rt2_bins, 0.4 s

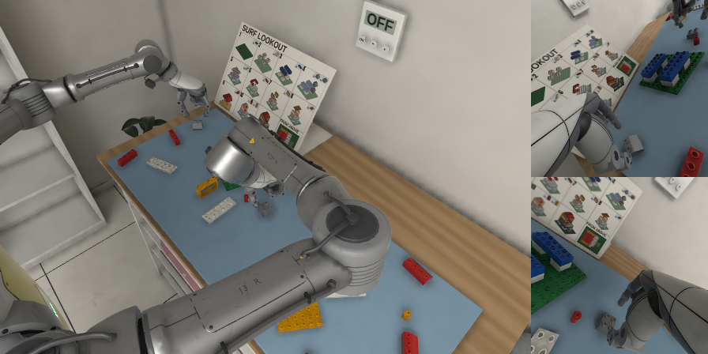R 632 -55 872, 0 0 -100, 97 -24 0, 28, tips 14 20 133, 16 81 135, 7 47 80, -11 43 71. L 751 360 868, 0 0 -100, -72 70 0, 28, tips 14 -20 134, 16 -81 136, 7 -47 80, -11 -44 71. Base. Camera 182 -453 1585, 51 46 -73, 66 -75 0

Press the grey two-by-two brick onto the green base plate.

0 127 127 111 128 128 130 188 128 129 128 127 127 128 128 128 128 128 128 128 128 128 128 128 128 128 186 128 128 128 128 128 128 128 128 128 128 128 128 128 128 128
